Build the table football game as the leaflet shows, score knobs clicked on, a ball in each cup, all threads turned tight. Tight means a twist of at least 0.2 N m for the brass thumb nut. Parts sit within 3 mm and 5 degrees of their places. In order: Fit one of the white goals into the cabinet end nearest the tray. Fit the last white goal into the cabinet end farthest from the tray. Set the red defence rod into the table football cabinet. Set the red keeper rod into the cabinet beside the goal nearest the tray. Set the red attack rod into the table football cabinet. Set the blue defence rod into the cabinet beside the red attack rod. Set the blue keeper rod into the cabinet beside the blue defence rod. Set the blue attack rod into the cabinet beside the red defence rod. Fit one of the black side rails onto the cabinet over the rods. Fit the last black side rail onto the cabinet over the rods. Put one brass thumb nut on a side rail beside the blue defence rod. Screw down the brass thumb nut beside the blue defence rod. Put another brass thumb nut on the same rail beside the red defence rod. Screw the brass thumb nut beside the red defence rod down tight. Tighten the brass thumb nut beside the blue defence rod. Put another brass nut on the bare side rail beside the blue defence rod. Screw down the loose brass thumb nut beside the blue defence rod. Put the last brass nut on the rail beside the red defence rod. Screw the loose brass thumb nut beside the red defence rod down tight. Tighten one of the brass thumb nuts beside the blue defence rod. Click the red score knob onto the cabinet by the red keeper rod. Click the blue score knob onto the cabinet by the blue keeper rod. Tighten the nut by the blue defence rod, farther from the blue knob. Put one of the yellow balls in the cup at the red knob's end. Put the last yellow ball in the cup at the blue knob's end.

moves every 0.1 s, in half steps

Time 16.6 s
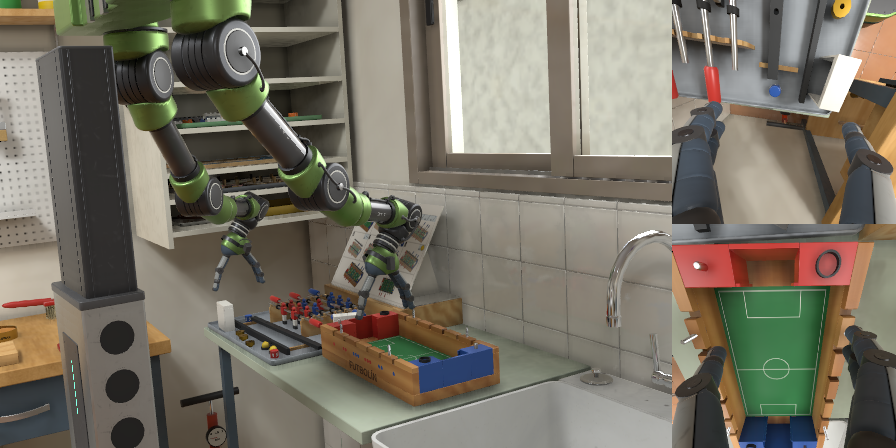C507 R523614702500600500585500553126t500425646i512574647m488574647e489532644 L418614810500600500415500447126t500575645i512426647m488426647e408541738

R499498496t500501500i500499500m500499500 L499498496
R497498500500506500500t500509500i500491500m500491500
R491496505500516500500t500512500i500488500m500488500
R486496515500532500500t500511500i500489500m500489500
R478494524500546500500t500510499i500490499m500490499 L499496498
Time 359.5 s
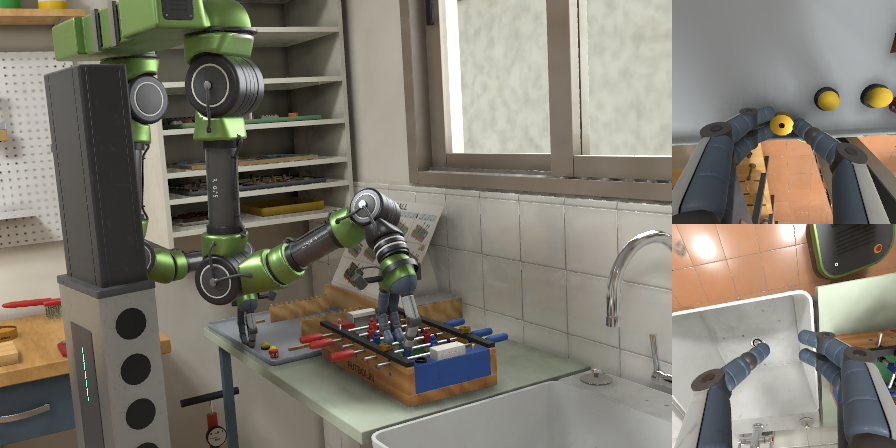C507 R524597579500600500459500591031t500476645i512524646m488524646e441572622 L433640742500600500535500406018t500518646i512482647m488483647e370571695

Lt500492497i500506498m500507498
Lt500489496i500508497m500509497
Lt500490496
Lt500490496i500509497m500509497
hold
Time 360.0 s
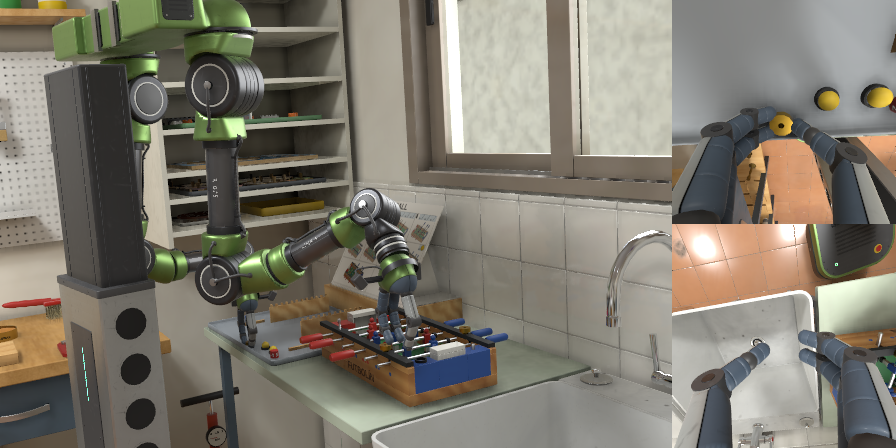C507 R524597579500600500459500591031t500476645i512524646m488524646e441572622 L433640742500600500535500406015t500516645i512483647m488484647e370571695

hold
L502484499
L506466495500498500500
L523448478500492500500
L544440460500486500500
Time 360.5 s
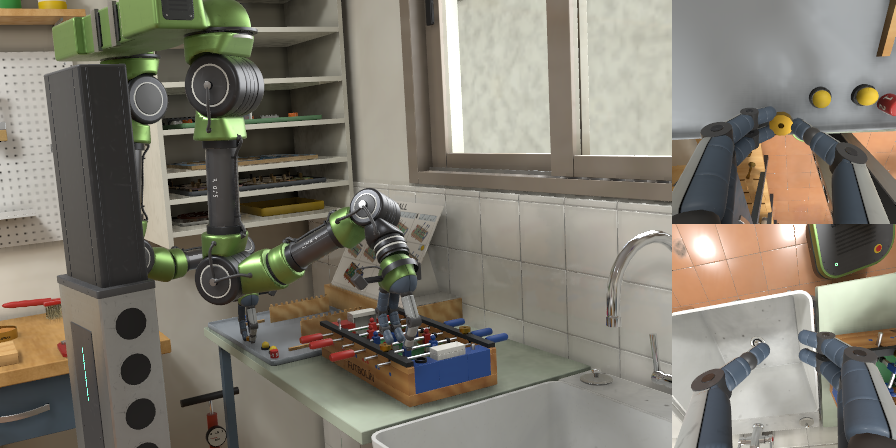C507 R524597579500600500459500591031t500476645i512524646m488524646e441572622 L434636741500600500536500407015t500516645i512483647m488484647e370571694

L566438441500480500500
L581440428500476500500
L590444421500474500500
L593446418499472498500
L595450417499470498500
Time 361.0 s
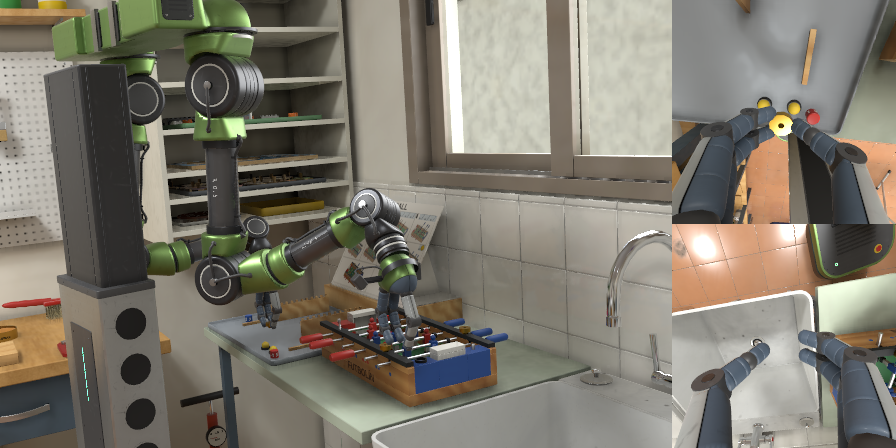C507 R524597579500600500459500591031t500476645i512524646m488524646e441572622 L451623726499600501551502414015t500516645i512483647m488484647e367571699

L596452415500470497500
L598456414502470499500
L598456414499470498500
L598458414499470498500
L598462414499470498500
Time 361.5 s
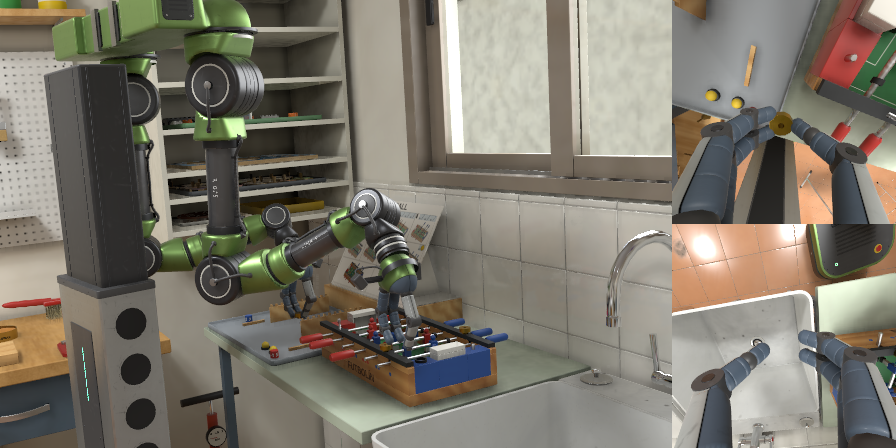C507 R524597579500600500459500591031t500476645i512524646m488524646e441572622 L473614708498600501569502428015t500516645i512483647m488484647e377572706

L598466414500470500500
L596472415500470500500
L585484424500474500500
L569498436500478497500
L543512458500486497500
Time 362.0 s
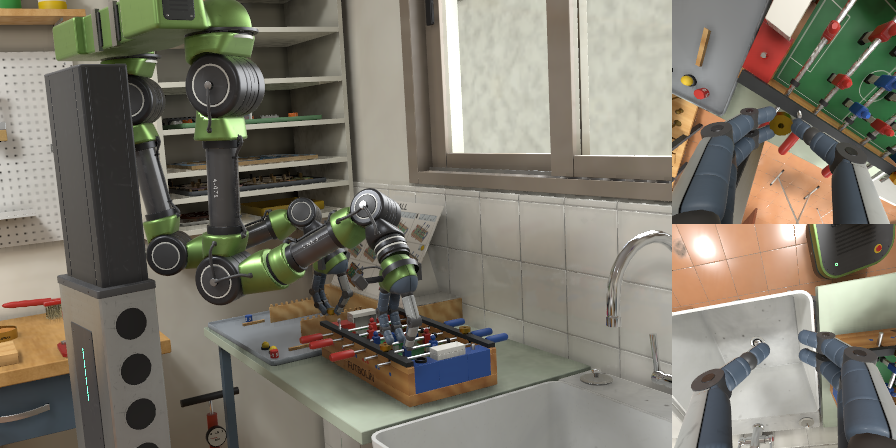C507 R525597579500600500459500591031t500476645i512524646m488524646e441572622 L493609691497600502583503444015t500516645i512483647m488484647e395571706

L520520477
L505516493
L498510501
hold
R497498500
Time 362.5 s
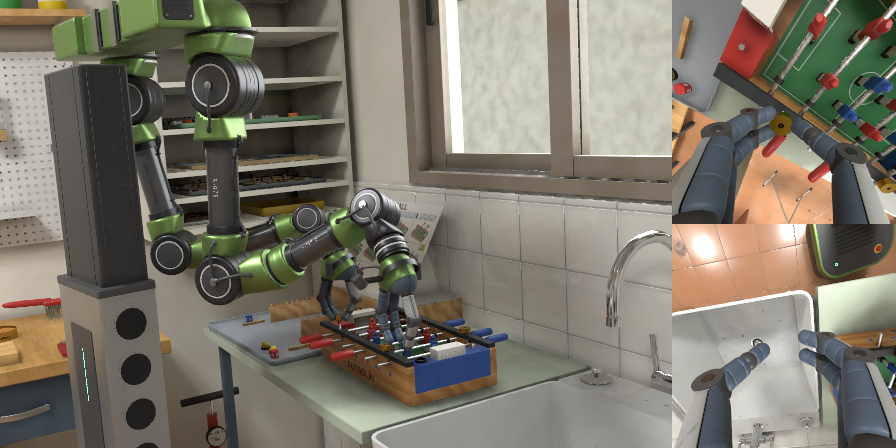C507 R524597579500600500459500591031t500476645i512524646m488524646e441572623 L496612688498600502584502446015t500516645i512483647m488484647e397571705

hold
L497498500
hold
hold
hold
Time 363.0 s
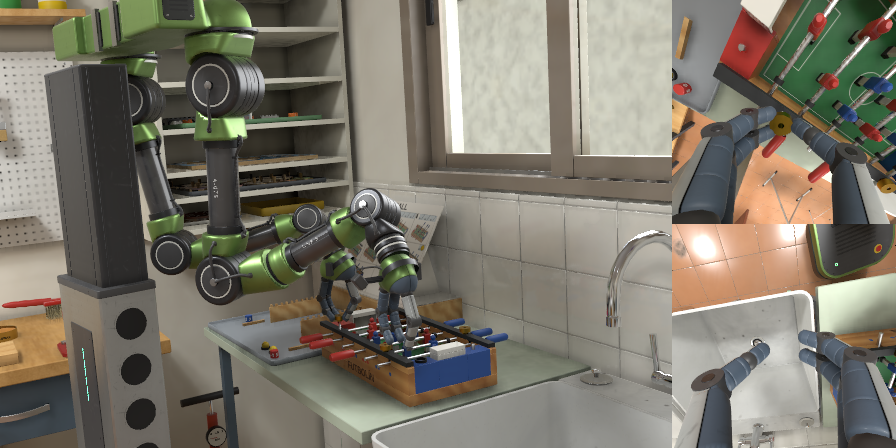C507 R524597578500600500459500591031t500476645i512524646m488524646e441572622 L496612688498600502584502446015t500516645i512483647m488484647e397571705

hold
hold
L496498501
hold
hold
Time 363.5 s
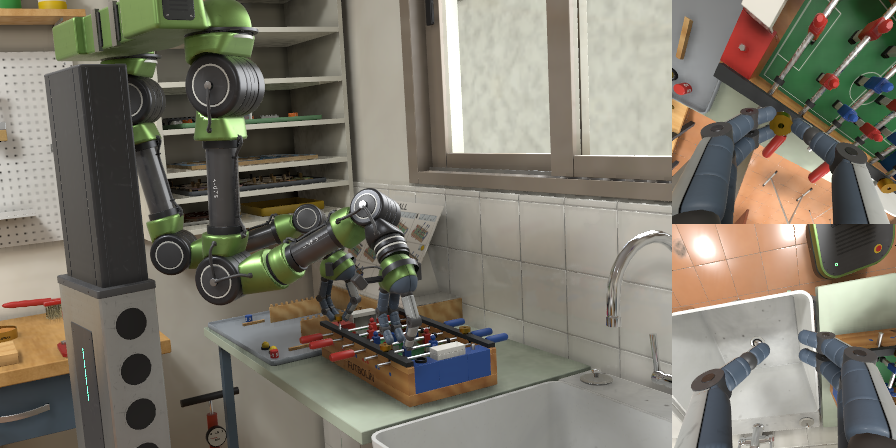C507 R524597578500600500459500591031t500476645i512524646m488524646e441572623 L496612688498600502584502446015t500516645i512483647m488484647e397571705

hold
hold
L497502500
L499506498500498503500
L497508497501498504500
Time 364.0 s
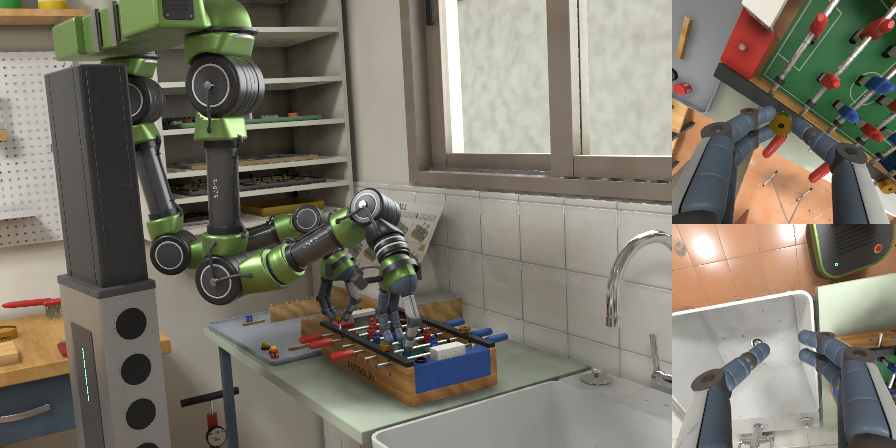C507 R524597578500600500459500591031t500476645i512524646m488524646e441572623 L495613688498600501584502446015t500516645i512483647m488484647e397571705

L499506498
L497504500
L497504500t500492497m500510496
L497506500
L497508500
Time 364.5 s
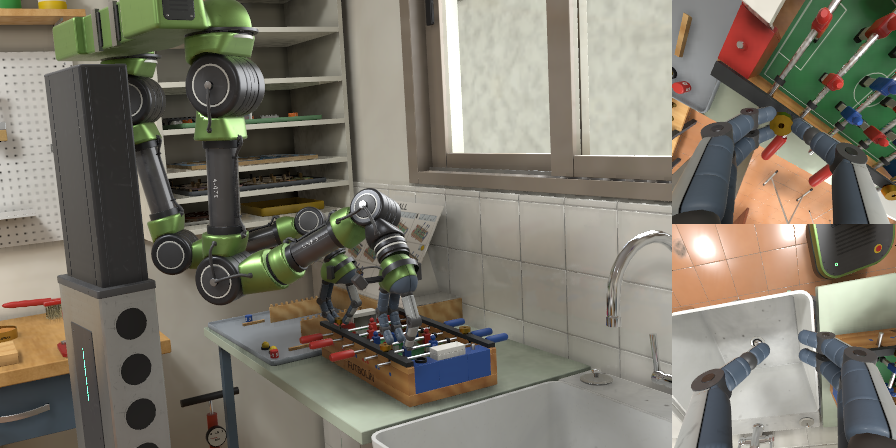C507 R524597578500600500459500591031t500476645i512524646m488524646e441572623 L496614688496600502585504447015t500516645i512483647m488484646e397571705

L497510500
L497510500
L497508500
hold
hold
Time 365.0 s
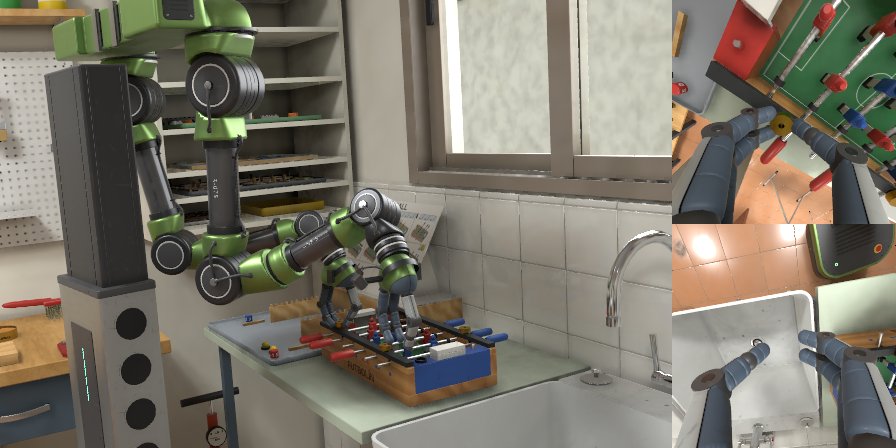C507 R524597579500600500459500591031t500476645i512524646m488524646e441572623 L496616688496600502585504447015t500516645i512483647m488485646e397571705

L497500500t500493498i500507498m500507498
Lt500498499i500502499m500502499
Lt500501500i500499500m500499500
Lt500502500i500498500m500498500
Lt500502500i500498500m500498500
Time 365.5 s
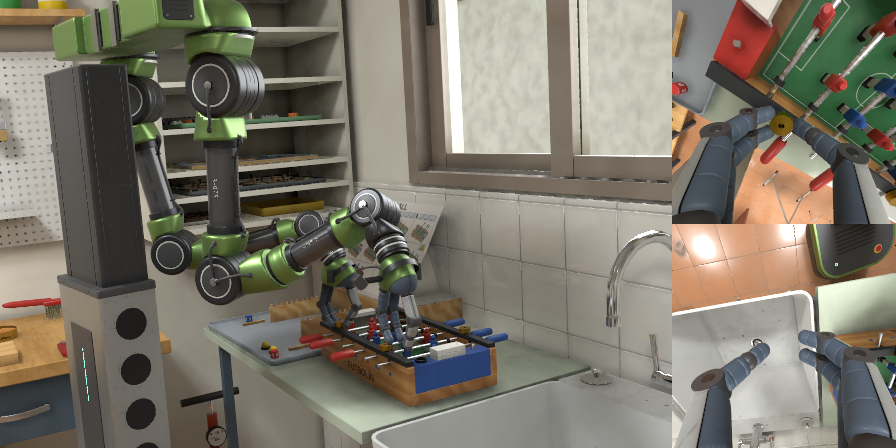C507 R524597579500600500459500591031t500476645i512524646m488524646e441572623 L496616688496600502585504447018t500518645i512482647m488483646e397571705

Lt500502500i500498500
Lm500499500
hold
hold
hold
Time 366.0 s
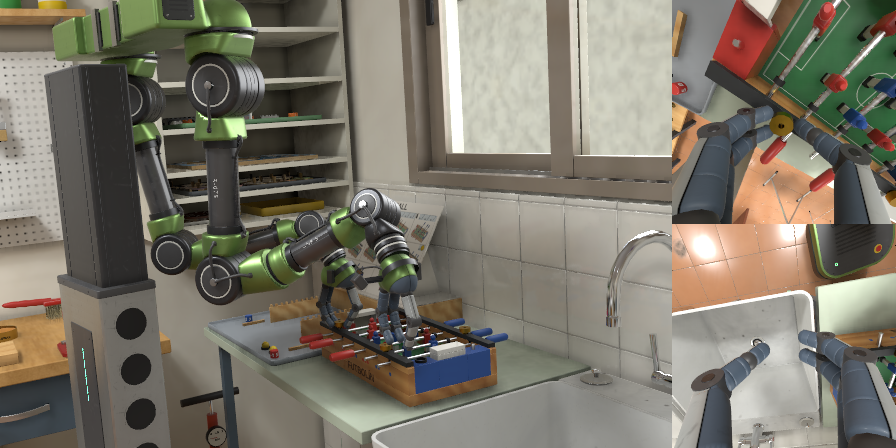C507 R524597578500600500459500591031t500476645i512524646m488524646e441572622 L496617688496600502585504447022t500520645i512480647m488481646e397571705

Lm500499500
Lt500501500
hold
hold
L484498509496500493500
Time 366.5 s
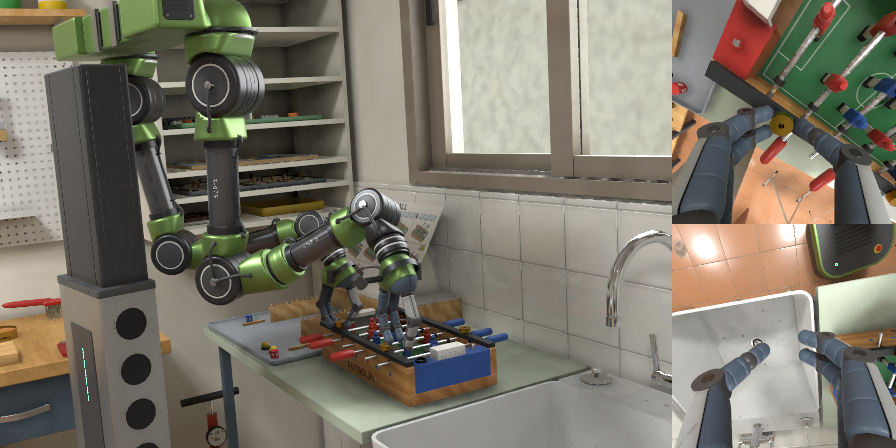C507 R524597578500600500459500591031t500476645i512524646m488524646e441572623 L496617688496600502585504447023t500520645i512480647m488481646e397571705

L471498512492500488500
L465500480492500488500
L471500448t500498500
L504500465
L540498513
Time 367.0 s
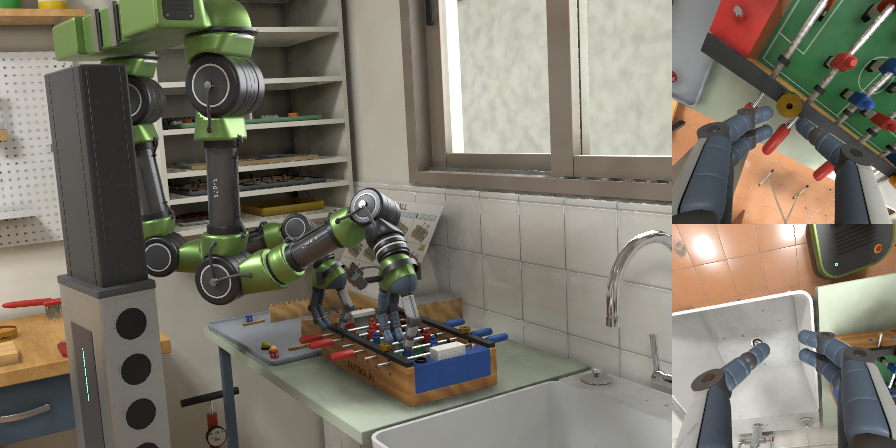C507 R524597579500600500459500591031t500476645i512524646m488524646e441572623 L491617683502600498585497447024t500521645i512480647m488481646e390572705

L555498564
L542498583
L498500547i500505498
L457498492i500502499
L440500436
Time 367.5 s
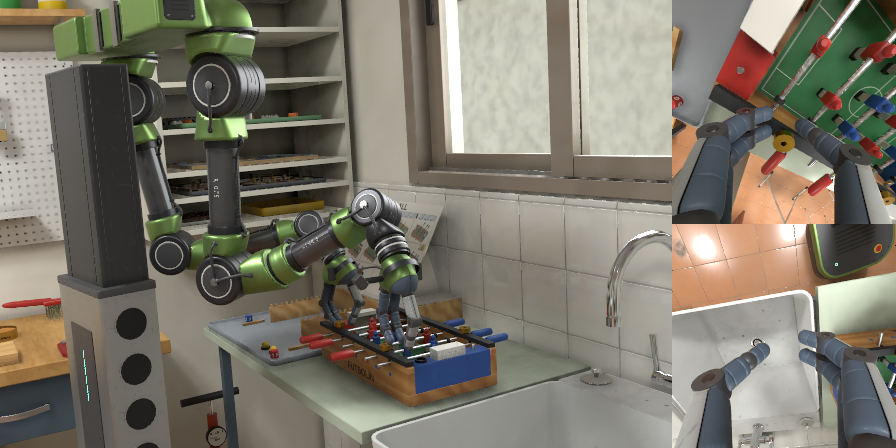C507 R525597579500600500459500591031t500476645i512524646m488524646e441572622 L496617693502600498585497447024t500521645i512480646m488480647e394571706

L454498416
L495500451
L539498512
L557498567
L543500587i500501500
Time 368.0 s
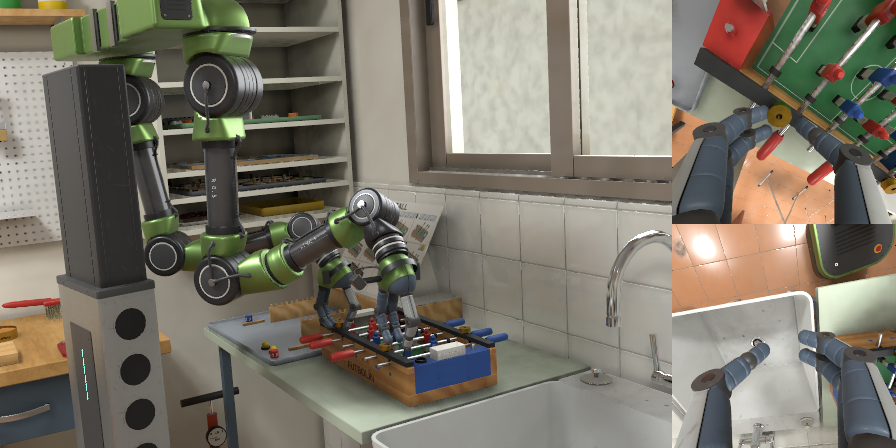C507 R524597578501600500459500591031t500476645i512524646m488524646e441572622 L496616687502600498585497447026t500521646i512476647m488480646e395571706

L498500549i500505499
L457498492
L440500436i500501500
L456498414
L495500451
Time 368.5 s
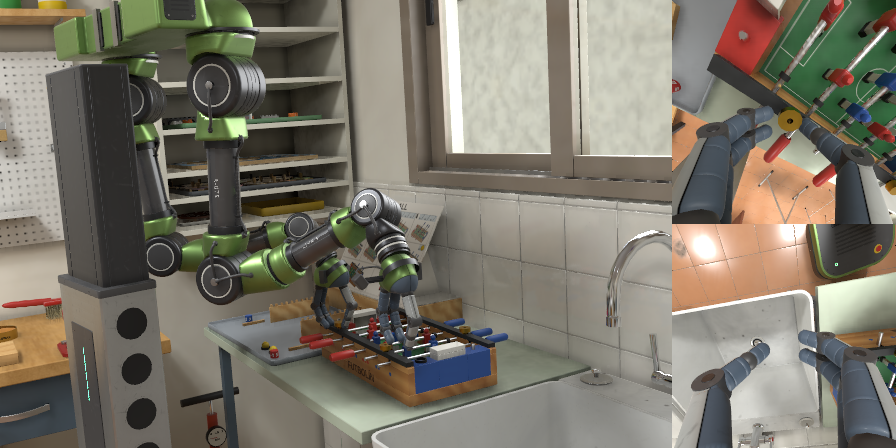C507 R524597579500600500459500591031t500476645i512524646m488524646e441572623 L492617686502600498585497447026t500523646i512480646m488480646e390572706

L538498510
L554498567
L543500587
L499500548i500505499
L458498491
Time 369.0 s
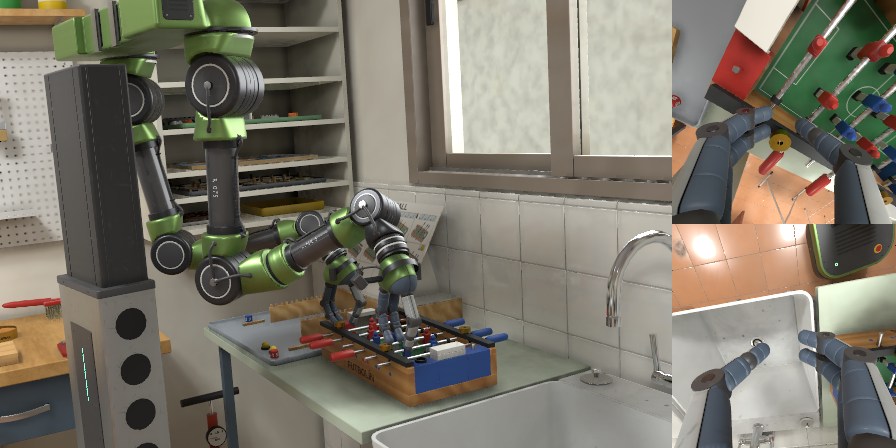C507 R524597579500600500459500591031t500476645i512524646m488524646e441572622 L498617694502600498585497447024t500521646i512480647m488479647e396571706

L440498436
L454496416
L495500451
L538498510
L556500565
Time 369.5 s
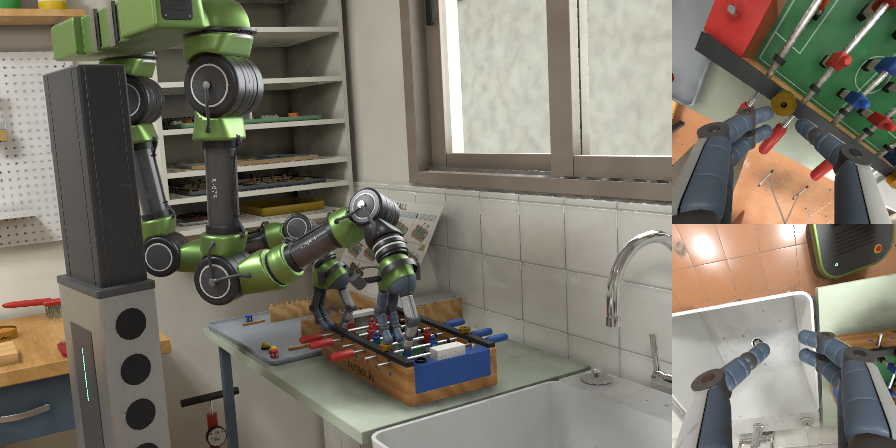C507 R524597578501600500459500591031t500476645i512524646m488524646e441572623 L493616684502600498585497447024t500521646i512479647m488480646e392571705

L543500587i500501500
L498500549i500505499
L458498494
L440500436
L456498414
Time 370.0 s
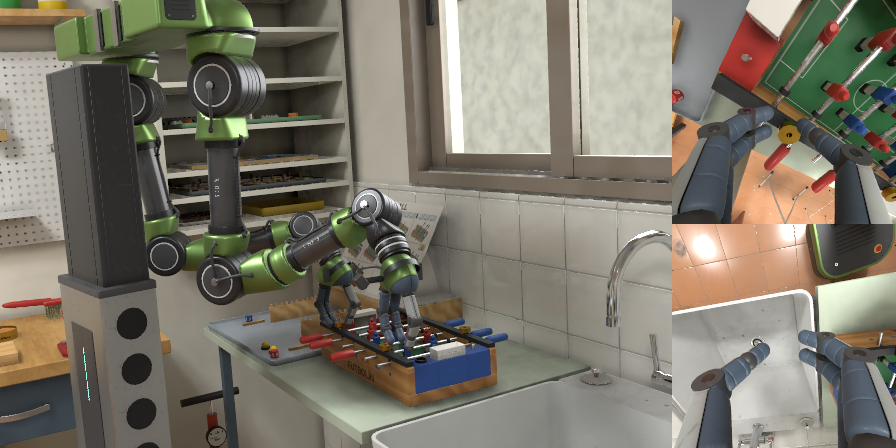C507 R525597579500600500459500591031t500476645i512524646m488524646e441572623 L494616690503600498585497447028t500525646i512480647m488480646e391572706

L495500451
L538498510
L554498567
L543500587i500501500
L499500548i500505499
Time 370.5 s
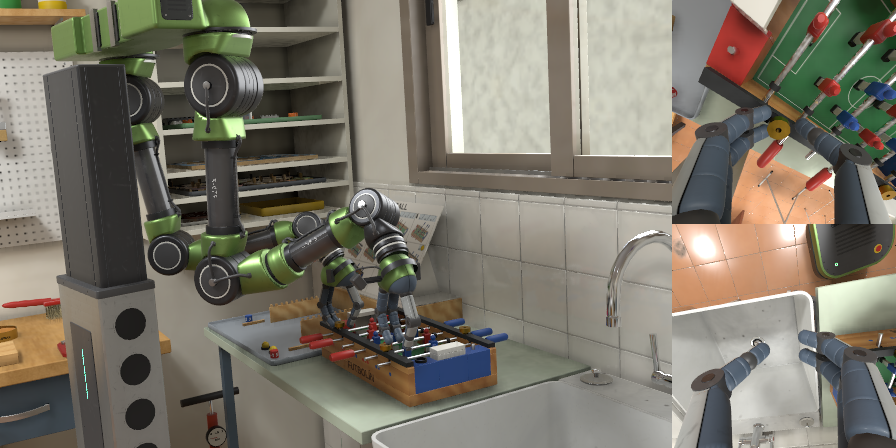C507 R524597578500600500459500591031t500476645i512524646m488524646e441572622 L498617691502600498585497447026t500521646i512479647m488477647e396571706

L459498493i500501499
L440498436m500501500
L454496416
L495500451
L538498510
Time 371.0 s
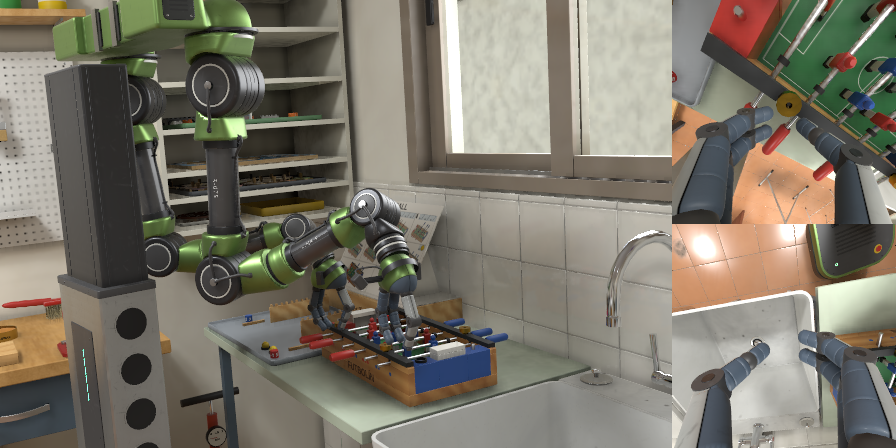C507 R524597578500600500459500591031t500476645i512524646m488524646e441572623 L491616683503600499585497447024t500522646i512480646m488480647e390572706

L556500565
L543500587i500501500
L498500549i500505499
L457498492i500502500m500504499
L440500436
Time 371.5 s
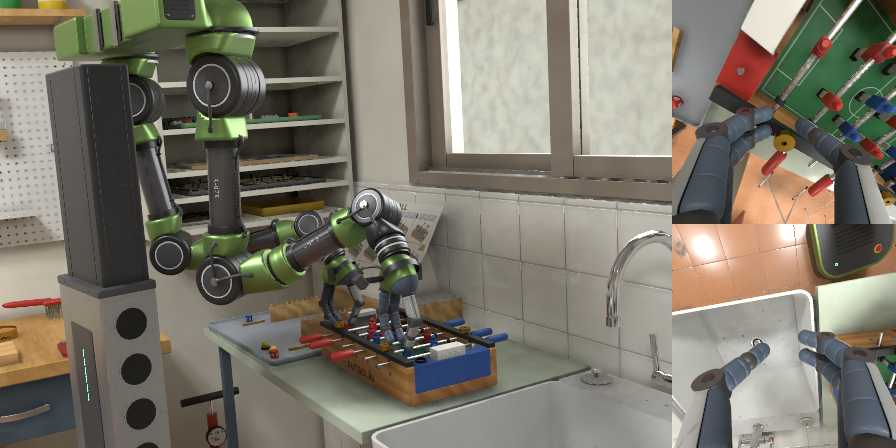C507 R525597579500600500459500591031t500476645i512524646m488524646e441572622 L496617693502600498585497447024t500521646i512480646m488479647e394571706

L456498414
L495500451
L538498510
L554498567
L543500587
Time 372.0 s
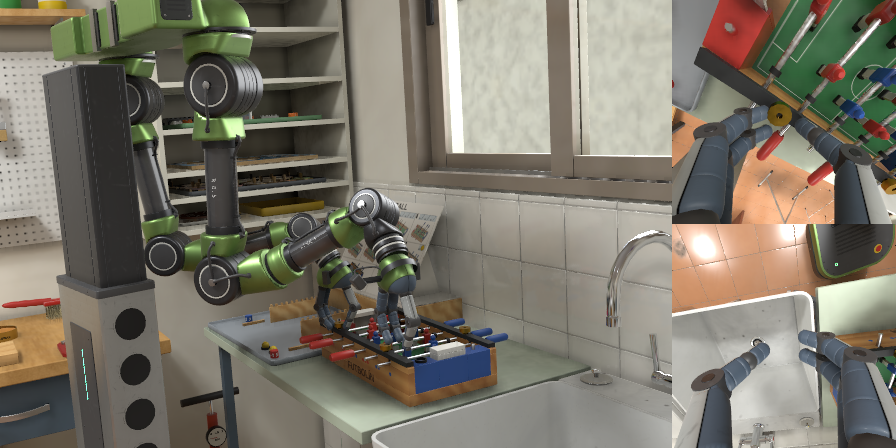C507 R524597578501600500459500591031t500476645i512524646m488524646e441572622 L496617687502600498585497447026t500521646i512476648m488480647e395571706

L499500548i500505499
L458498491
L440500436i500501500m500501500
L454496416
L495500451
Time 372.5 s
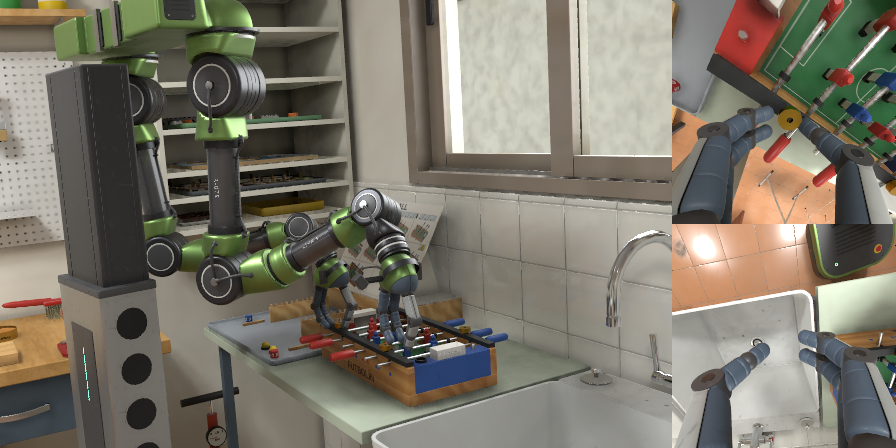C507 R524597579500600500459500591031t500476645i512524646m488524646e441572623 L492617686502600498585497447026t500523646i512480647m488480647e390572706

L539498512
L556500568
L543500587
L499500548
L458498491
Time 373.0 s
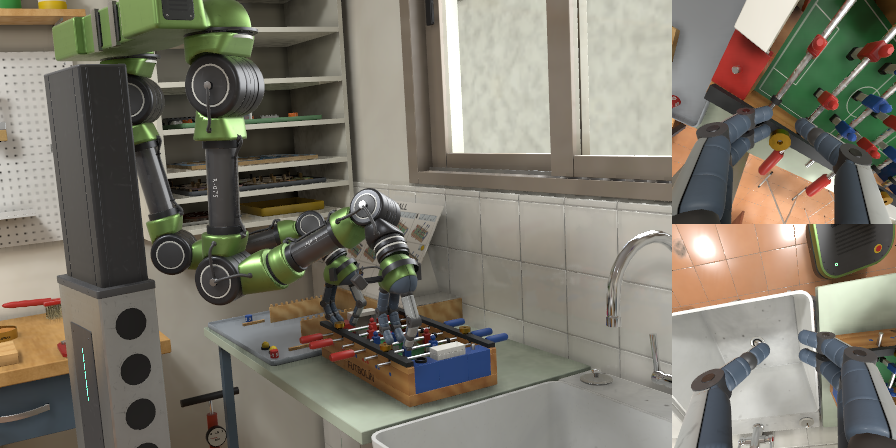C507 R524597579500600500459500591031t500476645i512524646m488524646e441572622 L499617694502600498585497447025t500521646i512480647m488479647e396571706

L439498434
L454498416
L488500458
L523500515
L532500541
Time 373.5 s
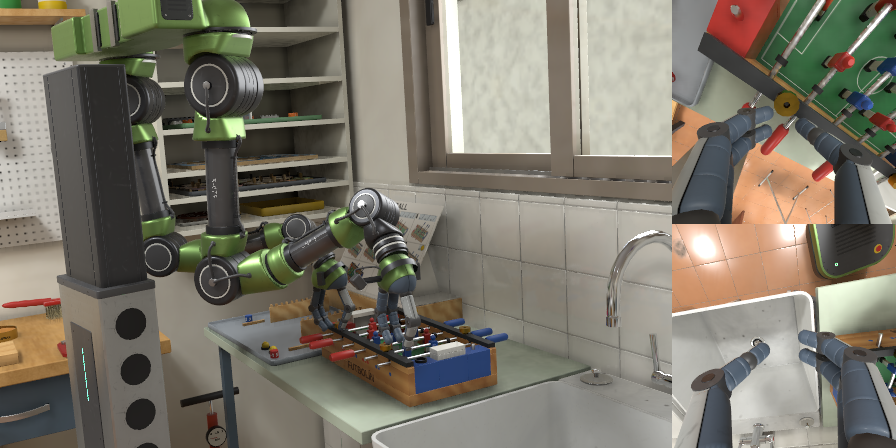C507 R524597578501600500459500591031t500476645i512524646m488524646e441572623 L493617685503600499585497447024t500521646i512480647m488480647e391572706

hold
hold
hold
hold
hold
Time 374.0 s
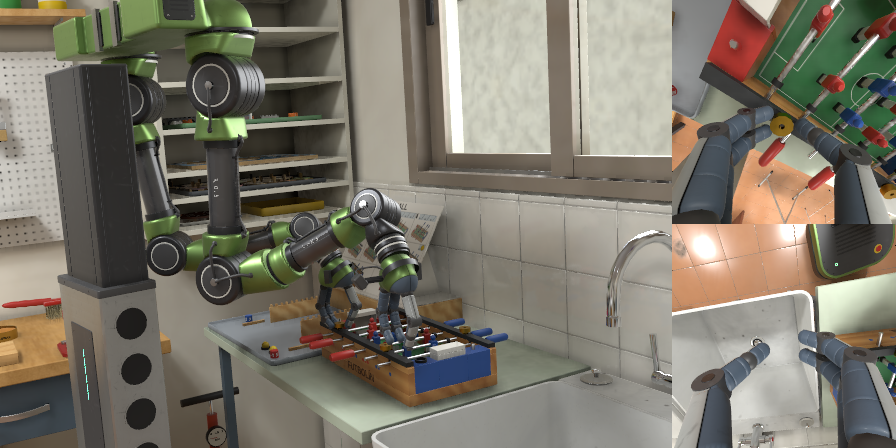C507 R524597579500600500459500591031t500476645i512524646m488524646e441572623 L495617688502600498585497447024t500521646i512480647m488480647e393571706

hold
hold
L506498495
L513498497
L522498526
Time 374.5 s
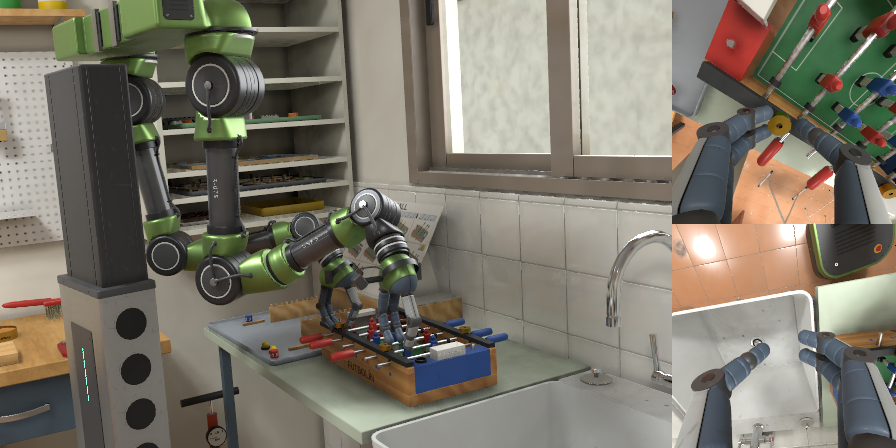C507 R524597579500600500459500591031t500476645i512524646m488524646e441572622 L496617688502600498585497447025t500521646i512479647m488479647e395571706

L520498554
L490498538
L457500492m500506499
L442500439502498499500m500502500
L458498417
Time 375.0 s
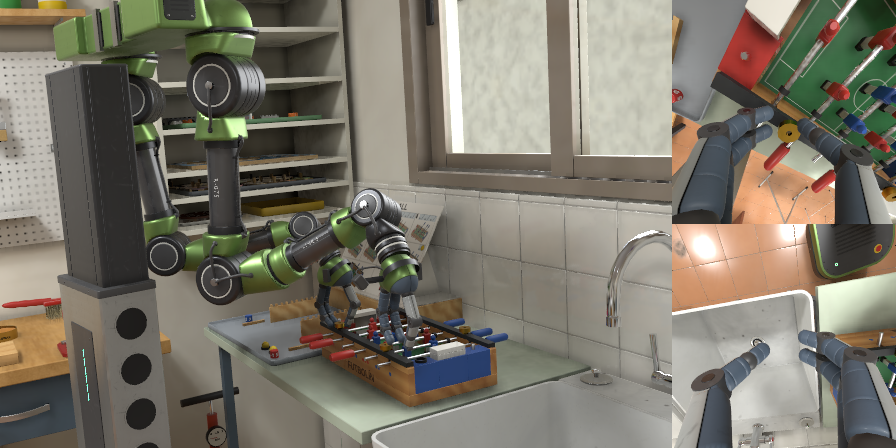C507 R525597579500600500459500591031t500476645i512524646m488524646e441572622 L494617690503600498585497447027t500525646i512480647m488481647e391572706

L495498451
L536498509500498500500
L553498565
L540500587
L498500549499498498500
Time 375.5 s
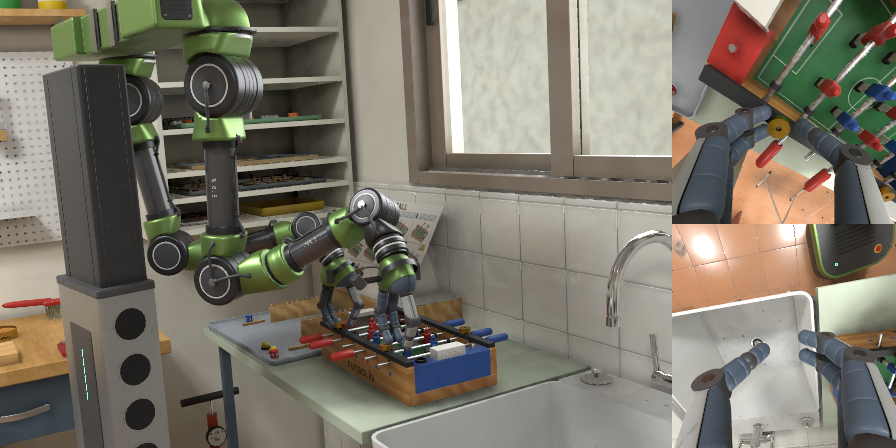C507 R524597578500600500459500591031t500476645i512524646m488524646e441572622 L498617691502600499586497449026t500521646i512479647m488477648e396571706

L459500493m500503499
L444500435500496500500m500501499
L457498413
L498498452
L537498513500498500500
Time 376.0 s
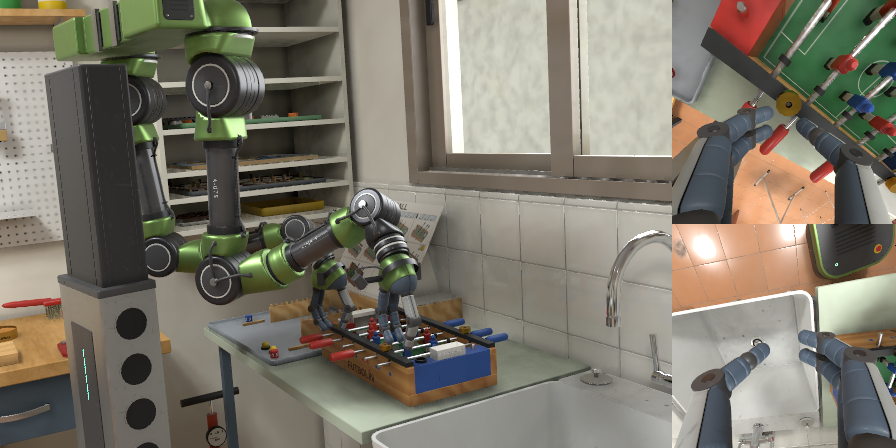C507 R524597578500600500459500591031t500476645i512524646m488524646e441572623 L492617683503600499587497450024t500521646i512480647m488480646e390572705

L551498569
L538500588
L496500548499498498500
L458500491
L443500433502498499500
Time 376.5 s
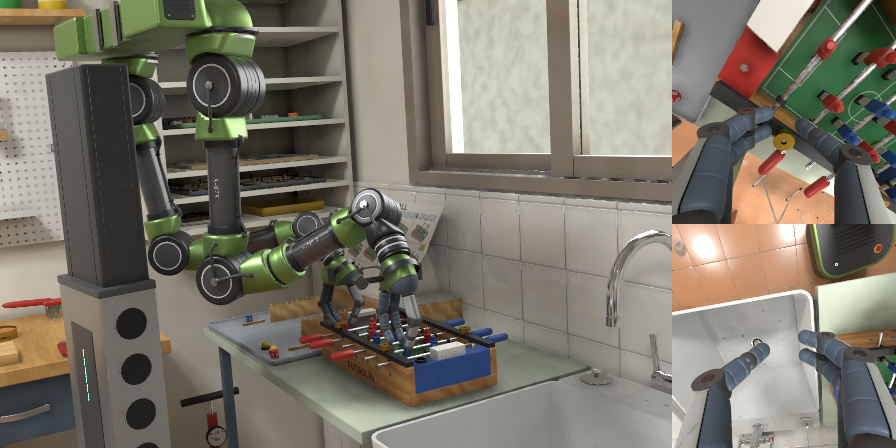C507 R525597579500600500459500591031t500476645i512524646m488524646e441572622 L496617693502600498587497452024t500521646i512480647m488479647e393571706

L459498414502496499500
L491500455501490502500
L521498516500482500500
L529500541500472500500
L519500531499468498500
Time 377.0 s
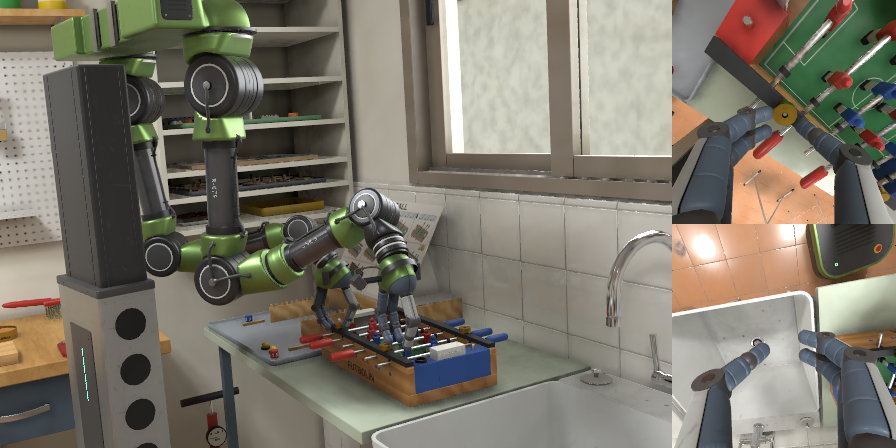C507 R524597578500600500459500591031t500476645i512524646m488524646e441572622 L494617687503600499592497460024t500521646i512480647m488480647e392571705

L506500510499476498500
L498498501
L496498498500496500500
hold
hold
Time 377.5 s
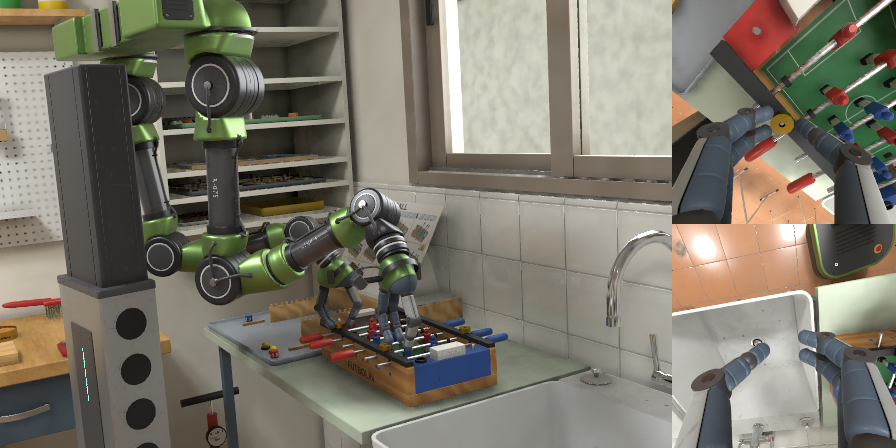C507 R524597578500600500459500591031t500476645i512524646m488524646e441572623 L495617688503600499595497470024t500521646i512480647m488480647e392571705

hold
hold
hold
Lt500495500i500505500m500505500
L496500501
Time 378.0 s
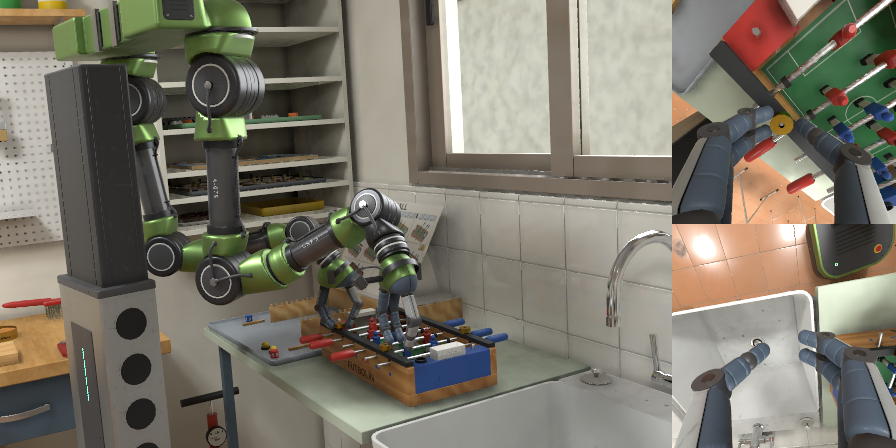C507 R524597579500600500459500591031t500476645i512524646m488524646e441572622 L496617688503600499595497470022t500520646i512481647m488481646e392571705

Lt500495500i500501500m500505500
L498500501t500497498i500504498m500502499
L498500501t500485493i500512495m500510496
Lt500480490i500517493m500514494
Lt500482492i500516494
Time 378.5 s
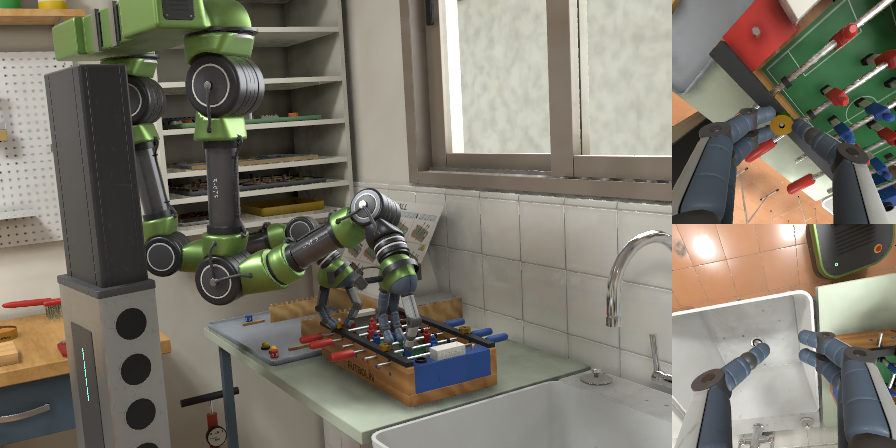C507 R524597578500600500459500591031t500476645i512524646m488524646e441572622 L496617688503600499595497470016t500516644i512482646m488484646e392571705

Lt500479491i500519493m500516494
L497498503500506500500t500475488i500522491m500519492
L498498501500520500500t500479491i500519493m500516494
L498498501500534500500t500479489i500519492m500516493
L497498500499542498500t500476488i500521491m500518492
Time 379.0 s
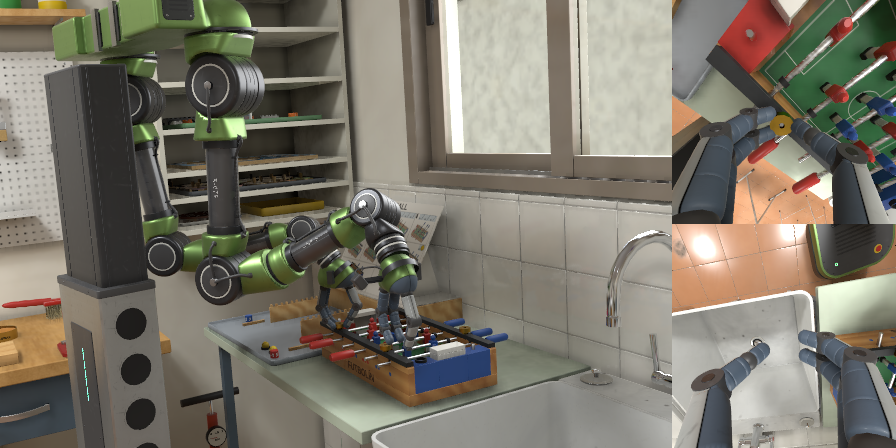C507 R524597578500600500459500591031t500476645i512524646m488524646e441572622 L496617688502600499592498462015t500516644i512483646m488485646e393571705

L497498500499546498500t500474486i500523490m500520491
L497498500499546498500
L498498501502548499500
L498498501500548500500
L498498501499548498500
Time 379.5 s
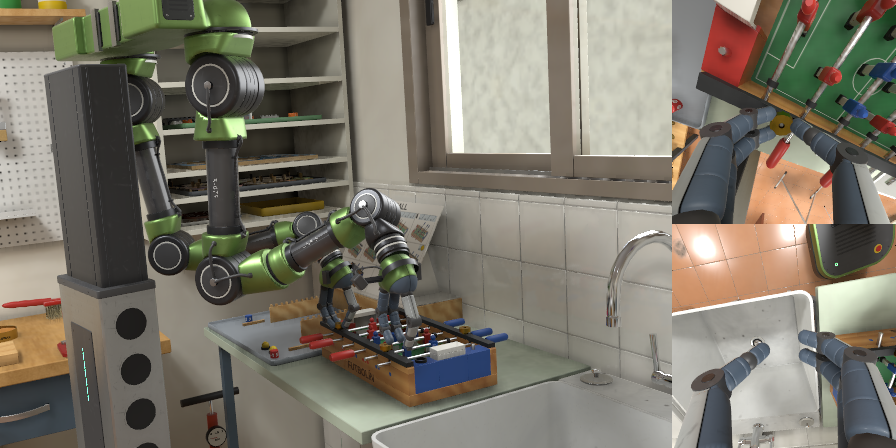C507 R524597578500600500459500591031t500476645i512524646m488524646e441572622 L495617688502600499574498433014t500515644i512483646m488485646e396571706

L498498501499546498500
L498498501499546498500
L498498501500546500500
L498498501500548500500
L498498501499548498500
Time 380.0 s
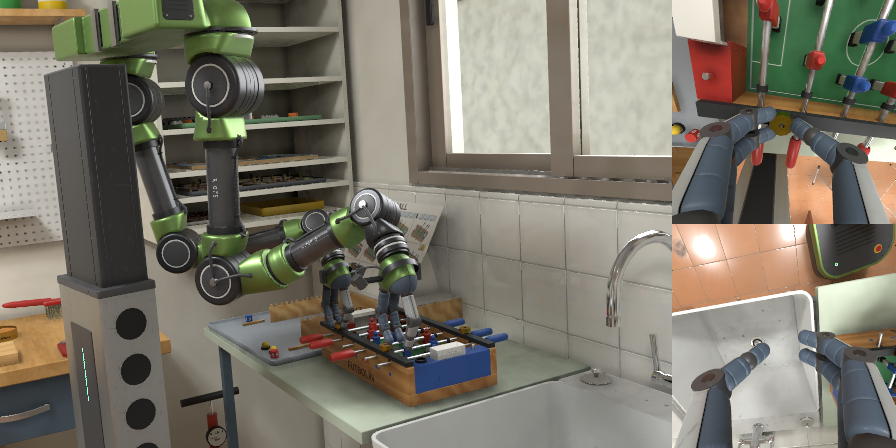C507 R524597578500600500459500591031t500476645i512524646m488524646e441572622 L495617688501600498547498412014t500515644i512483646m488485646e400570706

L498498501499548498500
L498498501499546498500
L498496501500546500500
L498496501500548500500
L498496501500548500500
